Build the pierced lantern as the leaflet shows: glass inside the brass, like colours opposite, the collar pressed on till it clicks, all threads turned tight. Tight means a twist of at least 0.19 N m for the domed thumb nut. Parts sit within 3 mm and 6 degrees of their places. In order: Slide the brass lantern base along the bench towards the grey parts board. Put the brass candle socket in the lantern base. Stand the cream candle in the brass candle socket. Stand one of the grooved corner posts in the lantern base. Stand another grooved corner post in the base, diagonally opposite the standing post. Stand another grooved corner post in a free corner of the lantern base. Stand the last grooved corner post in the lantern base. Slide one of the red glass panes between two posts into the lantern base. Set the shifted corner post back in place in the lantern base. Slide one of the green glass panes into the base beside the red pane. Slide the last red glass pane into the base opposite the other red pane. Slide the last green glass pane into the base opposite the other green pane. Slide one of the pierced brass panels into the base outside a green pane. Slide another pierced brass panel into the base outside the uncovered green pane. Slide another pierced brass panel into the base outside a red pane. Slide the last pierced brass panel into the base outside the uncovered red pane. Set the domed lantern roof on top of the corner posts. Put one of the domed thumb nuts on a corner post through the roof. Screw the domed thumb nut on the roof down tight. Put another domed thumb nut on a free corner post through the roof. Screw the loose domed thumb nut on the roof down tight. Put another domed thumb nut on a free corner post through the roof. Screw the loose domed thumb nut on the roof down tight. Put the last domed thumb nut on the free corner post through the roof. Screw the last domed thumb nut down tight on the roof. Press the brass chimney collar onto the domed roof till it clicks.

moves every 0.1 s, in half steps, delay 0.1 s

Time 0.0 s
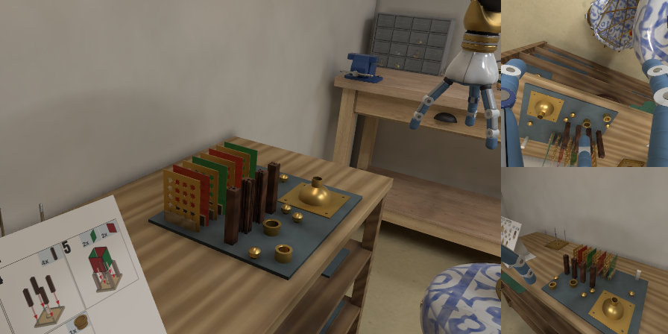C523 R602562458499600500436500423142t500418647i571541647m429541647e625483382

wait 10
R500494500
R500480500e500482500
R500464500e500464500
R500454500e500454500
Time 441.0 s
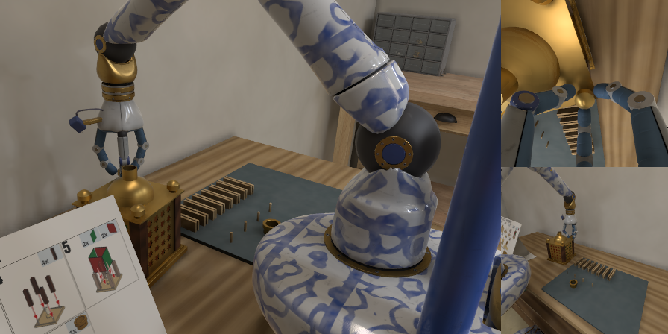C523 R438595457500600500447500585028t500478646i519511647m481511646e498491421

R500498500497378500500
R500500500499380498500
R500500500500380500500
R500500500500378500500
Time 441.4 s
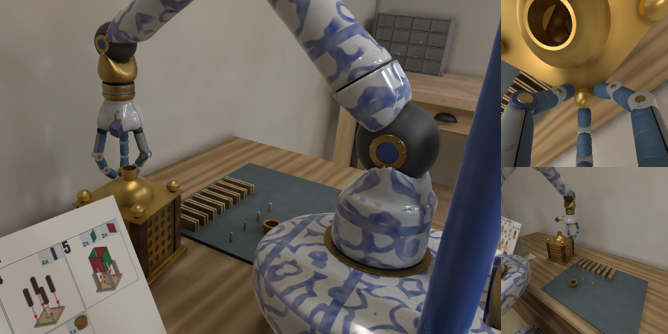C523 R438595457500600500401500511029t500478646i519511647m481511646e501491427

R500500500500380500500
R500500500499380498500
R502500499499380498500
R500498500500380500500
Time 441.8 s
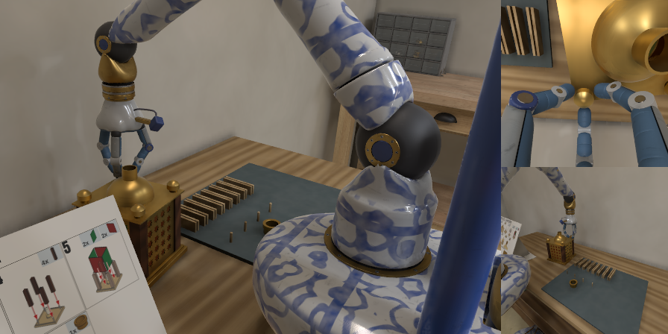C523 R438595457500600500421500438029t500478646i519511647m481511646e503491431

R500498500500378500500
R500498500500378500500
R500500500499380498500
R502500499499380498500
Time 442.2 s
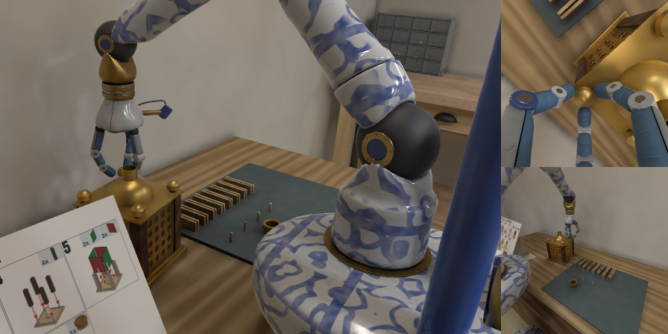C523 R438595457500600500510500401029t500478646i519511647m481511646e507493439

R502500499500378500500
R500500500498378501500
R500500500500386500500
R500500500500428500500
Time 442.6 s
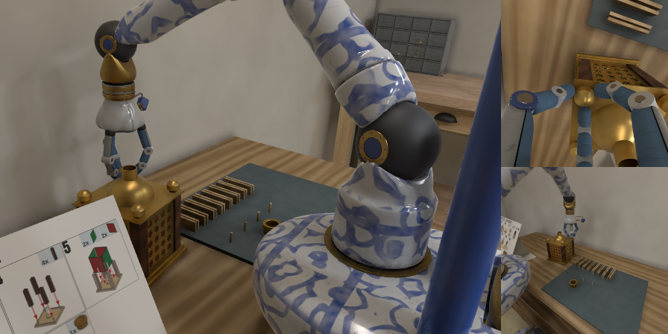C523 R438595457500600500583500445029t500478646i519511647m481511646e510496445

R500500500500474500500
R500498500
hold
R500500500500504500500t500502500i498499500m502499500
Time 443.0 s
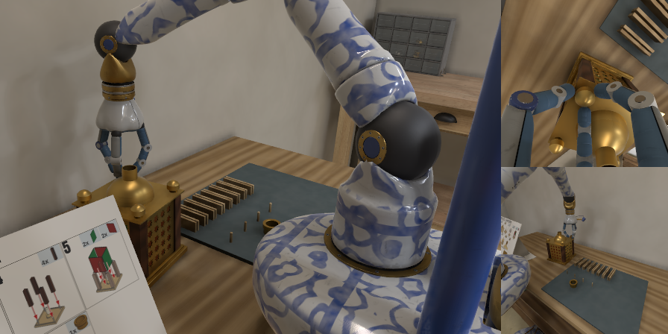C523 R438595457500600500589500455029t500478646i519511647m481511646e511496446

R500500500500514500500t500504500i496498500m503498500
R500500500500532500500i496498500m503498500
R500498500500568500500t500504501i499500500m504498501
R500498500500600500500t500499500m504498500
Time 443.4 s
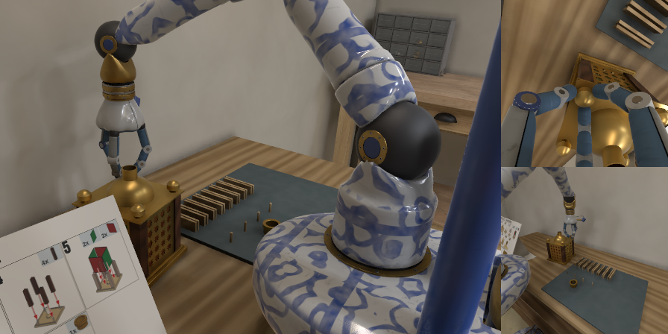C523 R438595457500600500574500433023t500481647i518510647m484509647e510495444

R502500499500618500500m504498500
R502500499500622500500t500505498i495497498m503498498
R500500500501622502500t500511496i489494495m508494495
R501500502500622500500t500516494i485491492m513490492
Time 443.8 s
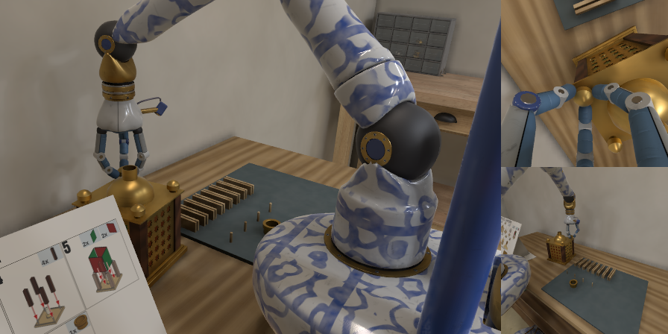C523 R438595457500600500495500400020t500481647i516509646m486509646e507493438

R502498499500620500500t500515493i484491491m515489491
R502498499500620500500
R502498499500620500500t500514494
R502498499500622500500i486490492m515489491
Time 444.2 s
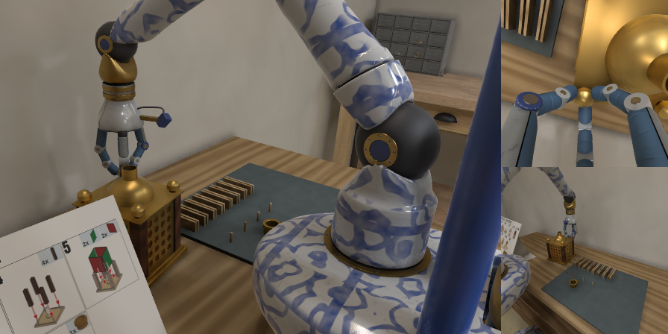C523 R438595457500600500419499441019t500482646i514509646m486509646e504491432

R502498499500622500500
R502498499500622500500
R502498499500622500500
R500498497500622500500
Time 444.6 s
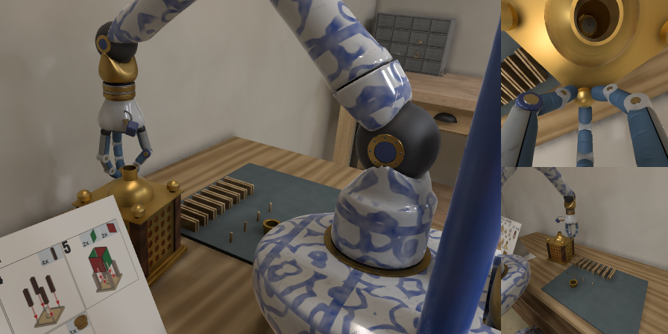C523 R438595457500600500404500527019t500482647i515509646m486509646e500490426

R500498497500622500500
R500498497500620500500m514487491
R500498497500620500500
R500498497502622499500
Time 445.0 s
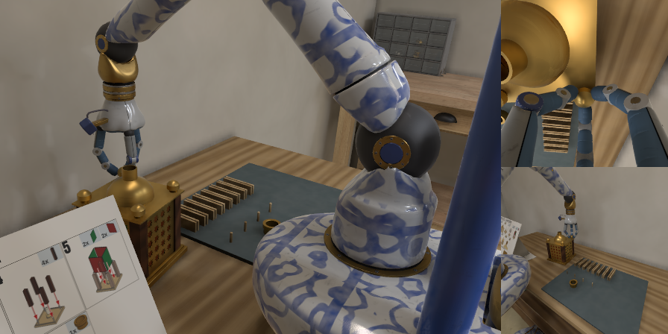C523 R438595457500600500460500592019t500482647i514509646m486509646e497491420

R500498497502622499500
R500498497501622502500
R500498497501620502500
R500498497500620500500
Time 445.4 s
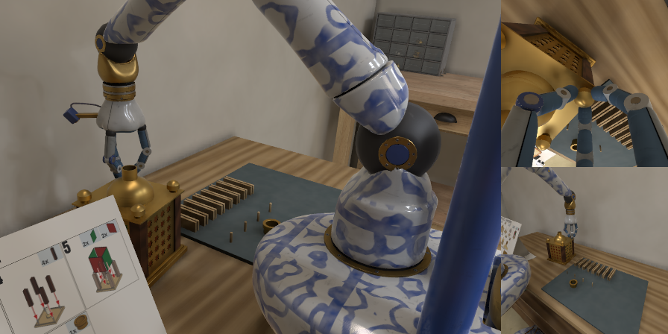C523 R438595457500600500547500588019t500482647i515510646m486509646e494492414

R499498498500622500500
R499498498500622500500
R499498498502620499500
R499498498502622499500i486488491m514487490
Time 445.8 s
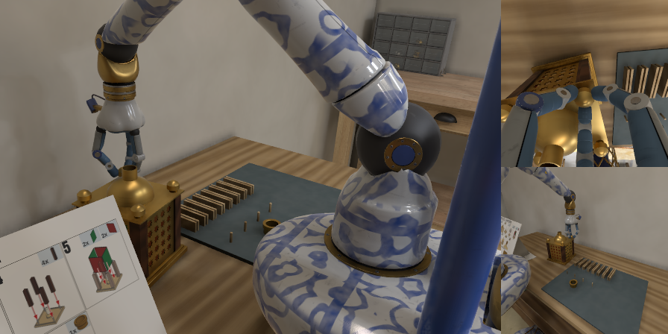C523 R438595457500600499598500519019t500482647i515510646m486509646e490494408

R500496500503622500500
R500496500501612502500
R500498500500572500500
R500496500500528500500
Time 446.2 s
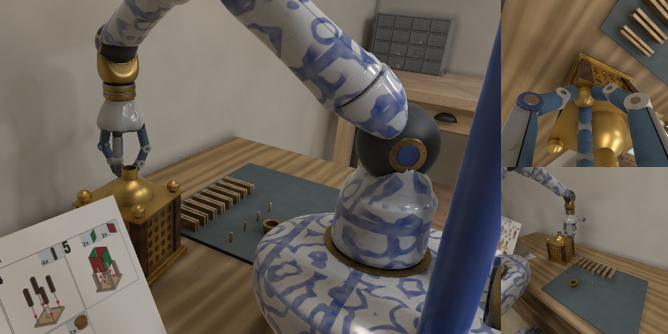C523 R438595457500600500585500447019t500482647i515509646m486509646e487497403

hold
hold
R500496500500486500500t500509496i491493495m509491495
R500496500500466500500t500503499i497498499m503497499
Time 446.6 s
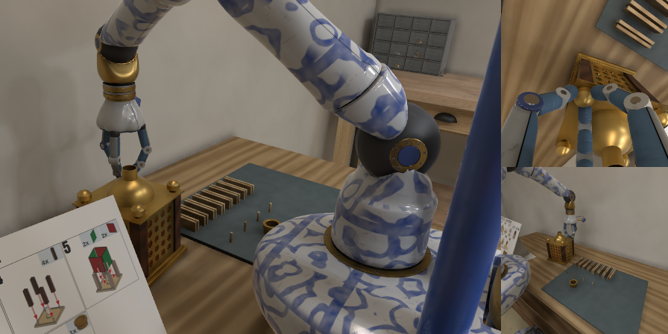C523 R438595457499600500585500448019t500482647i515509646m486509646e487497403

R500498500499430498500t500499500i501500500m500501500
R500498500499398498500t500499500m500501500
R500498500500382500500t500498499i502500499m499501499
R500500500500380500500i502500499m499501499
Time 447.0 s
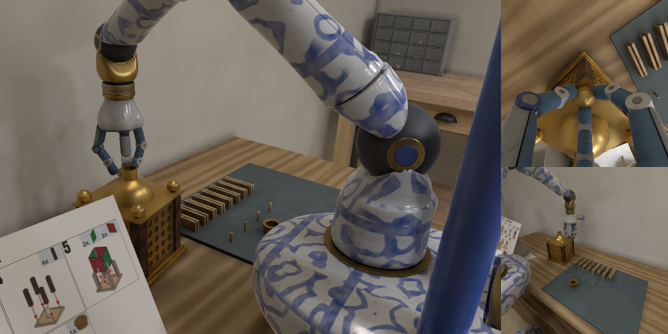C523 R438595457500600500599500512023t500480647i517511647m484510647e490494408

R500500500500380500500t500497500i503501500m498501499
R500500500499380498500i502501500m498501500
R500500500499378498500i501500500
R501500502498378501500m498501500
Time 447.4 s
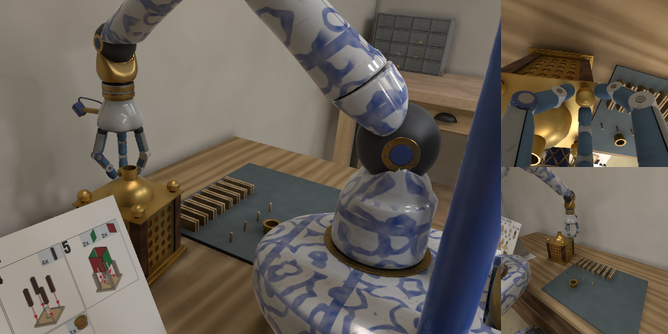C523 R438595457500600500553500585028t500477647i519511646m482511646e493492413

R503500500498380501500
R502498499499380498500m499500500
R499498498499378498500
R498500501499378498500
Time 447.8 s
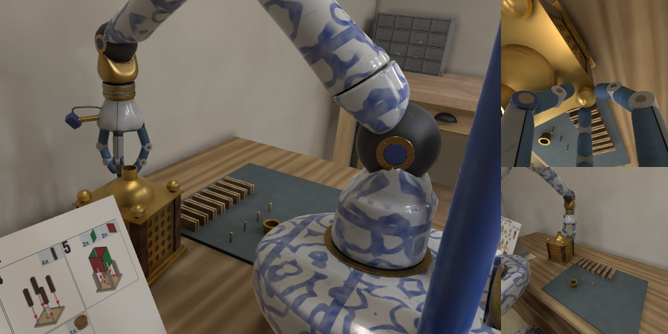C523 R438595457500600500478500598029t500477647i520511646m481512646e496491418

R501500502498378501500
R500500500498380501500
R500500500500380500500
R500500500499378498500
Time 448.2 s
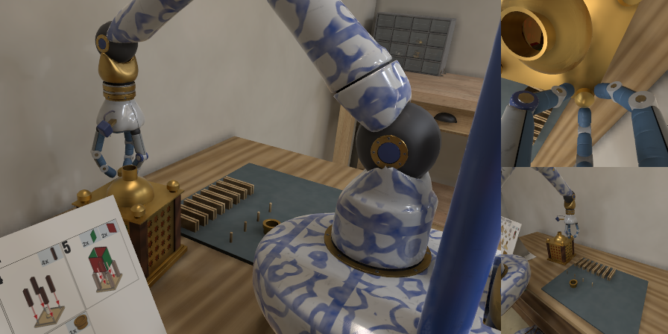C523 R438595457499600500410500544029t500477647i520511646m481511646e500490424

R502500499499378498500
R500500500500380500500
R500500500500380500500
R500500500500378500500
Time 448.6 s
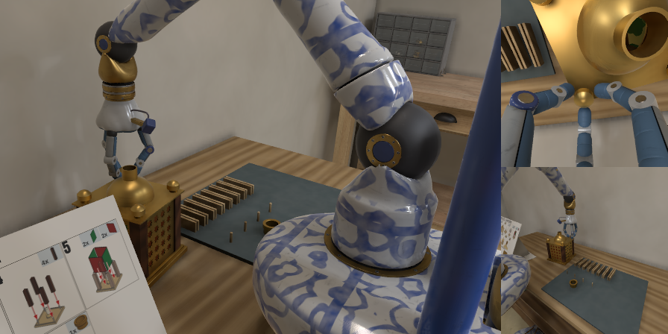C523 R438595457500600500415500447029t500477647i520511646m481511646e503491431

R500500500499378498500
R500500500499380498500
R500500500500380500500
R502500499500378500500
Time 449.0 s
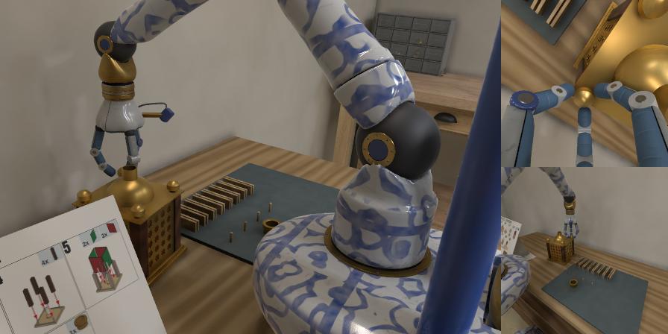C523 R438595457500600500488500401029t500477647i520511646m481511646e506493437

R502498499500378500500
R500500500499378498500
R500500500499380498500
R500500500500388500500
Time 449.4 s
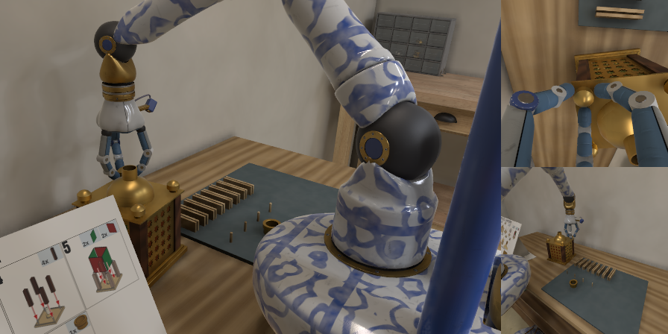C523 R438595457500600500562500421029t500477647i520511646m481511646e509495442

R500500500498428501500
hold
R500500500500496500500
hold
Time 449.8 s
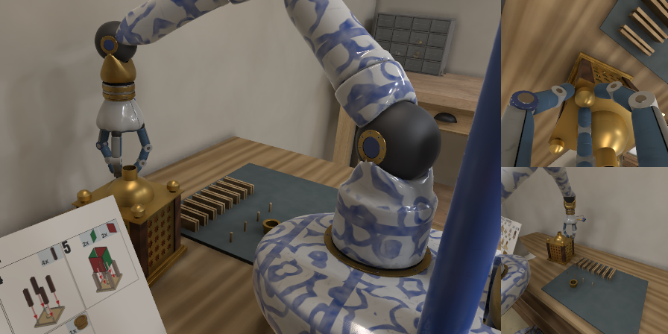C523 R438595457500600500589500455029t500477647i520511646m481511646e511497446

R500498500500502500500t500504499i498499500m502499500
R500498500500514500500t500506499i496498500m504498500
R500500500500532500500t500505500m504498500
R500500500500568500500t500502500i499499500m504498500
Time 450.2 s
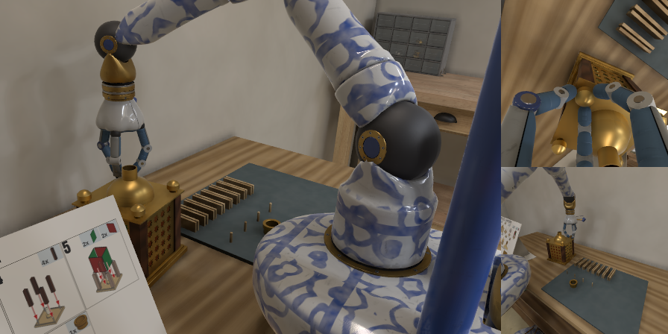C523 R438595457500600500584500445023t500481647i518510647m484510646e510496445

R500500500500602500500t500499500i501501500m504497500
R502500499500618500500m504497500
R502500499501622502500t500506498i493497497m505497497
R501498502501622502500t500513495i487493494m510493494
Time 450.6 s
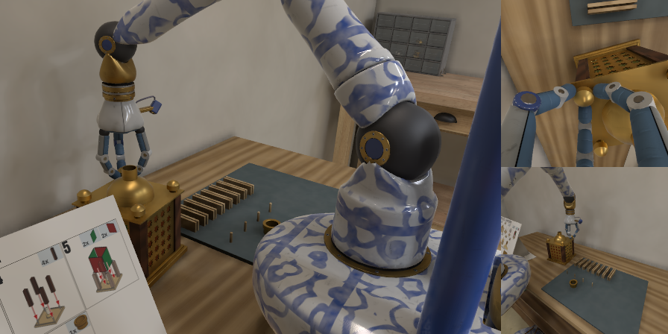C523 R438595457499600500517500402022t500480647i517510646m486509647e508493439

R501498502500620500500t500516493i483490491m514490490
R500498500500620500500i486491492
R502498499500622500500
R502498499500622500500i487491493
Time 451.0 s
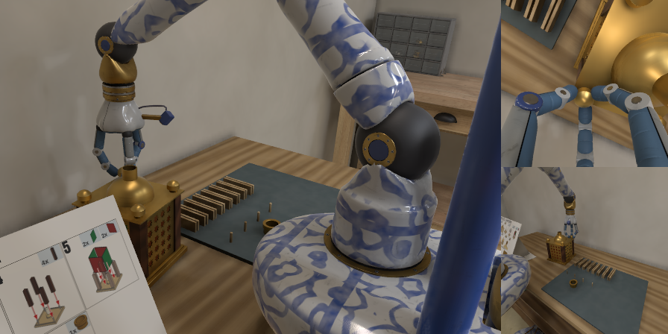C523 R438595457499600500434500425019t500482647i515509645m486509646e504491433

R502496499500622500500m514489491
R502496499500622500500
R502498499500620500500
R502498499500620500500
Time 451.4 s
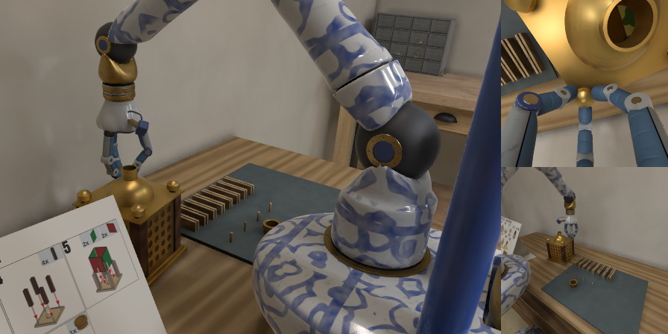C523 R438595457500600500400500504019t500482646i515509646m486509646e501491427

R502496499500622500500
R500496497500622500500
R500498497500622500500
R500496497501620502500
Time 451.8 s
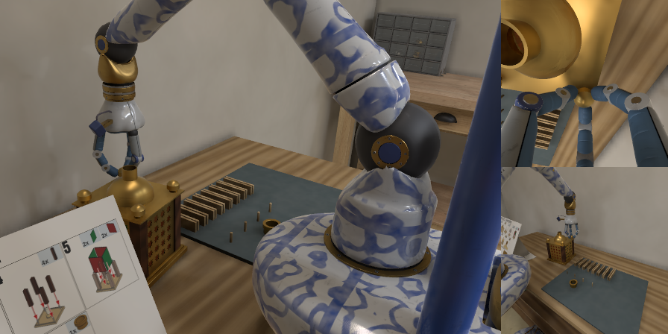C523 R438595457500600499441500581019t500482646i515509646m486509646e498491422

R500496497503620500500
R500496497500622500500i487489493m514488491
R499496498500622500500
R499496498500622500500
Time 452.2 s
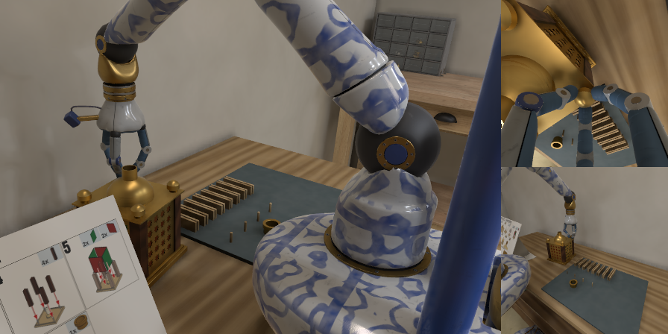C523 R438595457500600499527501596019t500482646i515509646m486509646e494492416

R499496498503620500500
R499498498503620500500
R499496498500620500500
R500496500500622500500
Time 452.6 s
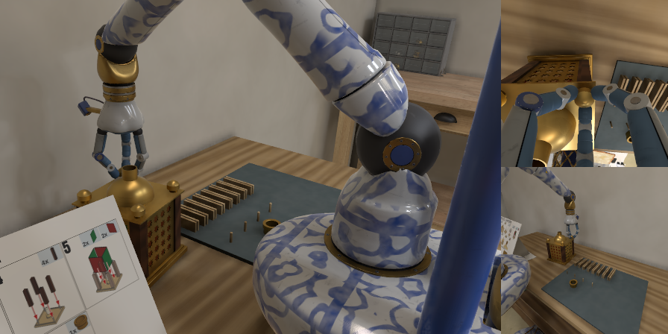C523 R438595457500600500592500540019t500482646i515509646m486509646e491494410

R500496500500622500500
R500496500503622500500t500513494i487489492m513487491
R498496501502614499500
R498496501500572500500
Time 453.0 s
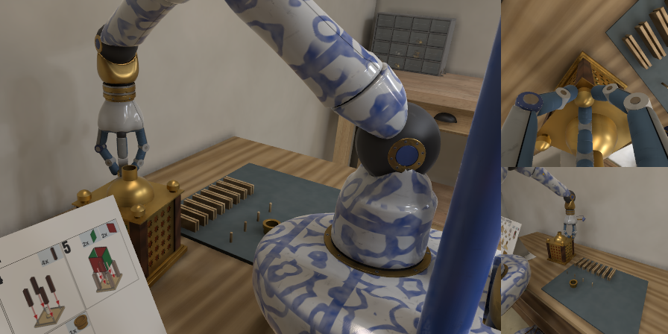C523 R438595457500600500589500455019t500482647i515509646m486509646e487497404

hold
hold
hold
R498496501500486500500t500507497i493494496m507493496
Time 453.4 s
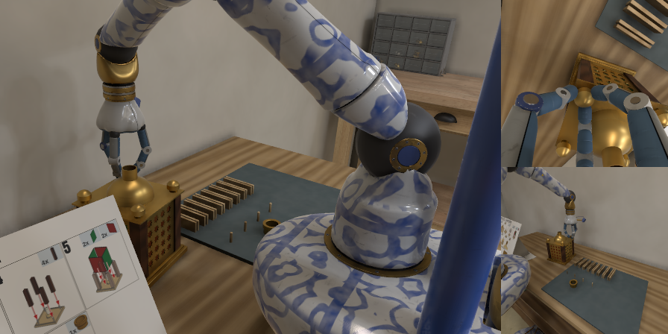C523 R438595457500600500583500445019t500482647i515509646m486509646e487497403

R498496501500466500500t500499500i499500500m501500500
R501496502500430500500i501500500m499500500
R500498500500396500500t500498500i502500500m499500500
R500500500500380500500t500498500i502499499m499501499
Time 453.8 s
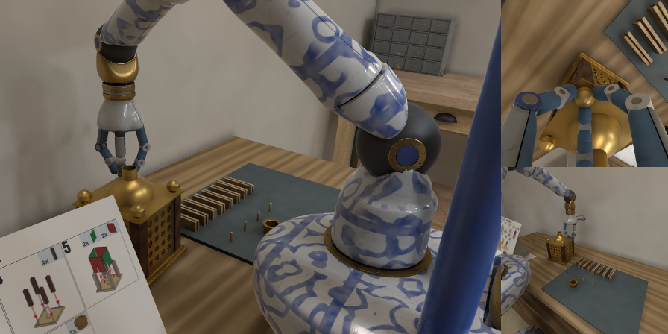C523 R438595457500600500599500488023t500480647i517511647m483509647e489495406

R500500500500378500500t500497500i502500499m499502499
R501500502499378498500i502500500m498502499
R503500500499378498500
R500500500498378501500
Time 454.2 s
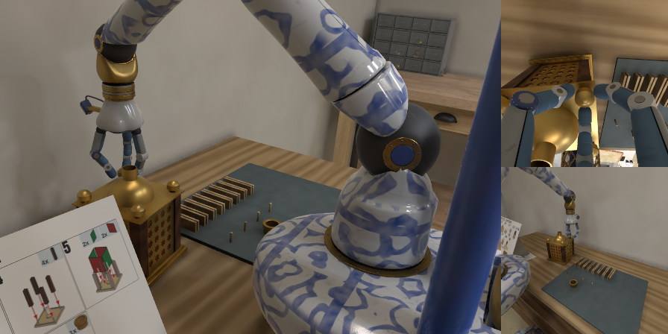C523 R438595457500600500578500562027t500478647i518511646m482511646e491493411

R500500500498378501500m499500500
R500500500499380498500
R500498500499380498500
R500498500500378500500
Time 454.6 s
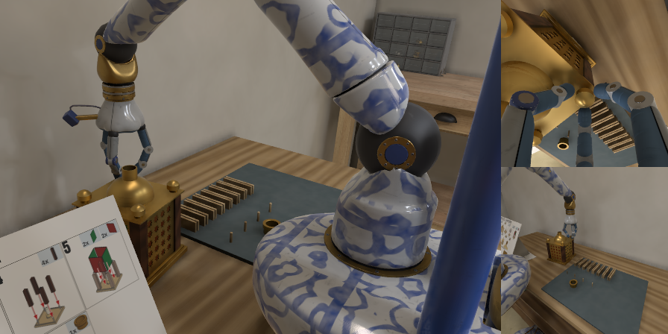C523 R438595457500600500489500599028t500477647i519511647m481511646e496491418

R502500499500378500500
R502500499499380498500
R500500500499380498500
R498500501498380501500
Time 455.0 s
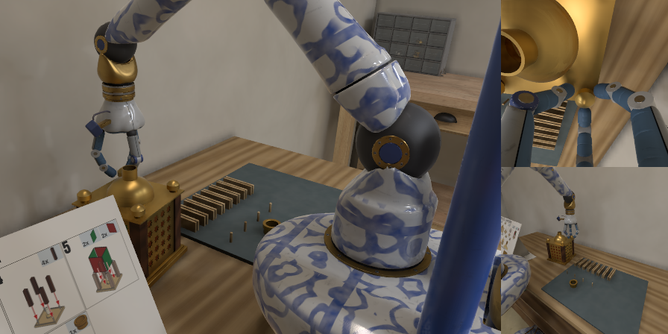C523 R438595457500600500416500554028t500477647i519511647m481511646e499491424

R500500500498378501500
R500500500499378498500
R500500500499380498500
R500500500500380500500
